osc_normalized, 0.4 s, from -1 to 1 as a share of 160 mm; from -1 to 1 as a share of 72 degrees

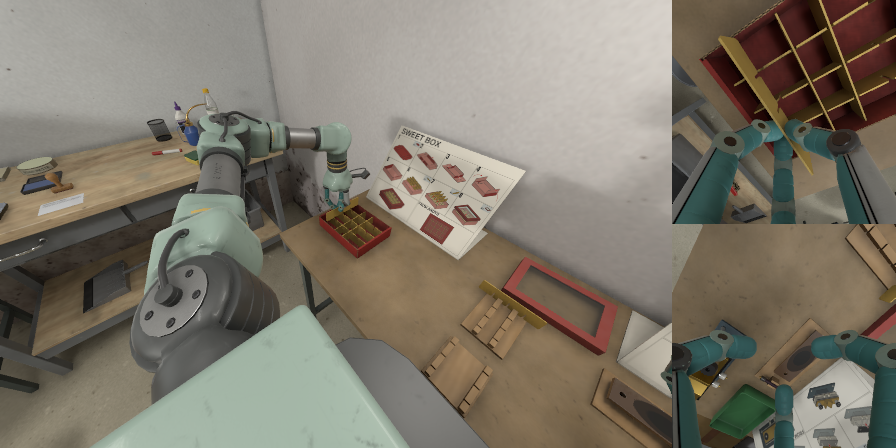R 460 -202 1040, 0 0 -100, 98 17 0, 53, tips 0 -35 136, 30 18 136, -30 17 136. L 458 538 922, 4 -1 -100, 2 -100 1, 1, tips 0 9 147, 6 -5 147, -7 -5 147. Base. Head 52 43. Camera 77 67 1411, 45 57 -69, 79 -62 0

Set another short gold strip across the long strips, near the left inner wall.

[0.000, 0.000, 0.000, 0.000, 0.000, 0.000, 0.25, 0.000, 0.000, 0.000, 0.000, 0.000, 0.000, 0.000, 0.000, 0.000, 0.004, -0.023, -0.050, 0.006, -0.005, -0.001, 1.00, 0.000, 0.000, 0.000, 0.000, 0.000, 0.000, 0.000, 0.000, 0.000, 0.000, 0.000, 0.000, 0.000, 0.000]
